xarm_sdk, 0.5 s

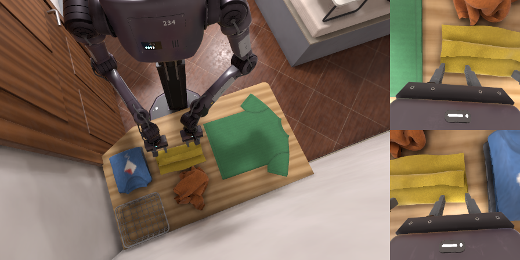R 401 -102 37, 31 6 -95, 18 -98 0, 49. L 371 81 37, 32 6 -94, 18 -98 0, 49. Base. Camera 600 53 1159, -26 4 -96, 11 99 1
right.set_servo_cartesian([401.2, -101.7, 37.5, 179.9, -18.6, 10.6])
right.set_gripper_position(377)
left.set_servo_cartesian([370.8, 80.7, 37.1, 179.9, -19.2, 10.4])
left.set_gripper_position(375)
base.move(0.0, 0.0, 0.0)

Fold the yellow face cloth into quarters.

right.set_servo_cartesian([399.7, -103.5, 20.9, 180.0, -21.8, 10.6])
left.set_servo_cartesian([369.9, 81.1, 19.9, 180.1, -22.3, 10.5])
base.move(-0.2, 0.1, 0.0)
